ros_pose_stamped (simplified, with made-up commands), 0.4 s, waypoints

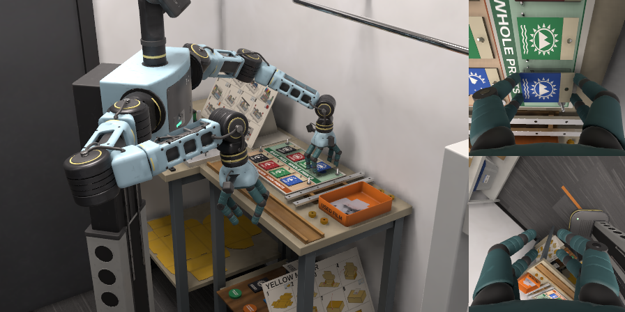R 365 -298 288, 17 0 -98, -98 0 -17, 30, tips 19 -23 131, 19 23 131, -19 23 131, -19 -23 131. L 455 501 28, 0 -1 -100, 71 70 -1, 75, tips 19 46 131, 19 -45 131, -19 -45 131, -19 46 131. Base. Camera 636 -1456 1018, -22 87 -44, 97 24 -2
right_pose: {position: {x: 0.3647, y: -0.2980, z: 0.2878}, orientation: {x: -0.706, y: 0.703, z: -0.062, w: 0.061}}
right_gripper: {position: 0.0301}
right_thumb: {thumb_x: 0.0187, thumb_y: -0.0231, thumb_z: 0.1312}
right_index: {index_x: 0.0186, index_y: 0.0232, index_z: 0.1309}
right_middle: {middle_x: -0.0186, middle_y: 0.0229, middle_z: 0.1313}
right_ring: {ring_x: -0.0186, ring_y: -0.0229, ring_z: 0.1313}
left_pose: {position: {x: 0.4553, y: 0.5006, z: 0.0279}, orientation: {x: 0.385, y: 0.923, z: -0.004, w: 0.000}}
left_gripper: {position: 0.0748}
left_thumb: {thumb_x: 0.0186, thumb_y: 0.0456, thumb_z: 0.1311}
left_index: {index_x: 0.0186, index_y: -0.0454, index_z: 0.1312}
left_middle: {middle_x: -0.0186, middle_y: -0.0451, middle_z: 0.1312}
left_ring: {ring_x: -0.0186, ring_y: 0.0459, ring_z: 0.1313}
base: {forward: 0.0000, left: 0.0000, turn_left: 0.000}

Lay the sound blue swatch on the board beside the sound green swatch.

right_pose: {position: {x: 0.3644, y: -0.2979, z: 0.2878}, orientation: {x: -0.706, y: 0.703, z: -0.061, w: 0.062}}
right_gripper: {position: 0.0304}
right_thumb: {thumb_x: 0.0187, thumb_y: -0.0230, thumb_z: 0.1311}
right_index: {index_x: 0.0186, index_y: 0.0239, index_z: 0.1315}
right_middle: {middle_x: -0.0186, middle_y: 0.0229, middle_z: 0.1312}
right_ring: {ring_x: -0.0186, ring_y: -0.0235, ring_z: 0.1306}
left_pose: {position: {x: 0.4559, y: 0.5003, z: 0.0245}, orientation: {x: 0.385, y: 0.923, z: 0.000, w: 0.001}}
left_gripper: {position: 0.0600}
left_thumb: {thumb_x: 0.0186, thumb_y: 0.0348, thumb_z: 0.1312}
left_index: {index_x: 0.0186, index_y: -0.0287, index_z: 0.1310}
left_middle: {middle_x: -0.0186, middle_y: -0.0284, middle_z: 0.1309}
left_ring: {ring_x: -0.0186, ring_y: 0.0299, ring_z: 0.1312}
base: {forward: 0.0002, left: 0.0002, turn_left: -0.001}
